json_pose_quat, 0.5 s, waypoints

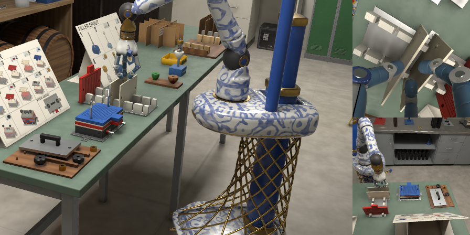R 512 -22 1001, 0 0 -100, 86 -51 0, 23, tips 0 -20 146, 17 10 146, -17 10 146. Base. Camera 775 1931 1635, -23 -90 -38, -97 21 8
{"arm": {"position": [0.512, -0.022, 1.001], "rotation": [0.001, 0.869, 0.496, 0.000], "gripper": 0.023, "thumb": [0.000, -0.020, 0.146], "index": [0.017, 0.010, 0.146], "middle": [-0.017, 0.010, 0.146]}, "base": [0.000, 0.000, 0.000]}

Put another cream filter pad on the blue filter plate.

{"arm": {"position": [0.512, -0.022, 0.976], "rotation": [0.004, 0.868, 0.496, 0.001], "index": [0.016, 0.011, 0.146], "middle": [-0.016, 0.010, 0.147]}}
